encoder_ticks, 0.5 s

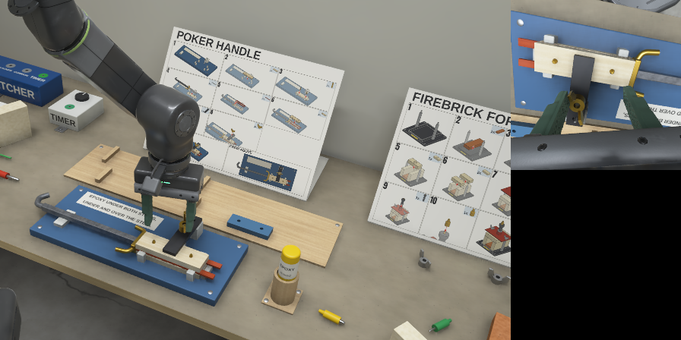R joints 53 39 100 0 41 147, 266 -384 88, 0 0 -100, 34 94 0, 64. Torso joints 472. Base. Camera -494 -298 772, 77 -24 -59, -23 -97 10
2651,2492,3189,2045,2510,3719,64,472,0,0,2048

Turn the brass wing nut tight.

2612,2481,3213,2050,2497,3560,64,471,0,0,2048
